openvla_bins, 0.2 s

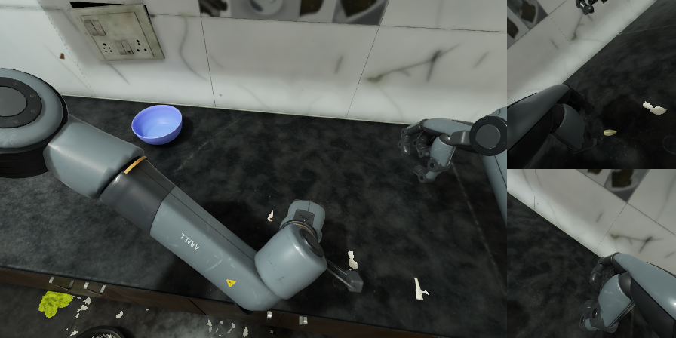R 309 -10 496, -14 62 77, 4 -77 63, 17, tips 17 23 107, 26 70 109, 6 44 75, -13 40 67. L 116 140 546, 8 53 84, -31 82 -49, 11, tips 17 -27 124, 25 -65 125, 6 -44 75, -13 -41 67. Camera 584, -1 -60 -80

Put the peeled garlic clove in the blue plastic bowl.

128 128 128 128 128 128 45 128 128 128 128 128 128 128 128 128 128 128 128 128 130 130 128 127 127 27 128 127 128 128 128 128 128 128 128 128 128 128
